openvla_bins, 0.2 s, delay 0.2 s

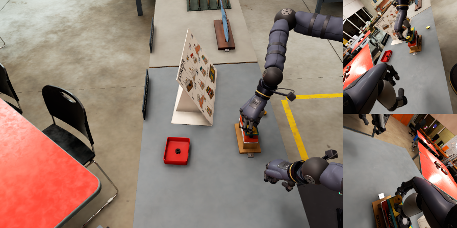R 324 57 1279, 8 71 70, -76 50 -42, 18, tips 14 30 124, 24 63 125, 6 63 125, -10 43 56, -22 42 51. L 353 226 1056, 7 71 70, 56 55 -62, 13, tips 17 -27 106, 17 -68 108, 7 -43 74, -10 -40 66, -21 -39 59. Base. Camera 1923, -7 -71 -70

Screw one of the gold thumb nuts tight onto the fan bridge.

128 128 128 129 138 140 9 128 128 128 128 128 128 128 128 128 128 128 128 128 128 128 128 128 128 128 128 128 35 128 128 128 128 128 128 128 128 128 128 128 128 128 128 128 128 128 128
